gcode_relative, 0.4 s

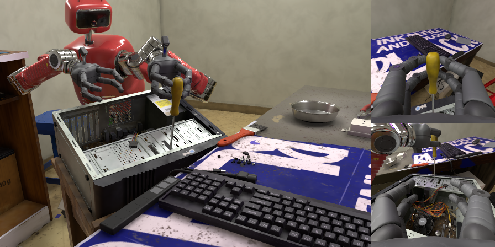R 585 411 866, 22 93 -31, 95 -27 -13, 70, tips 18 -43 146, 18 43 147, -18 43 147, -18 -43 147. L 676 684 909, 70 65 -28, 68 -73 1, 20, tips 18 17 146, 18 -18 145, -18 -16 146, -18 17 146. Camera 1417 1043 1104, -86 -39 -33, -40 91 -2

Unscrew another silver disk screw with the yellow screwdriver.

T1 G91 G1 X0.1 Y-0.1 Z0.0 A0.0 B0.0 C0.0 S70.6
T2 G91 G1 X-0.3 Y-2.1 Z1.7 A-2.7 B-4.1 C-15.3 S4.6
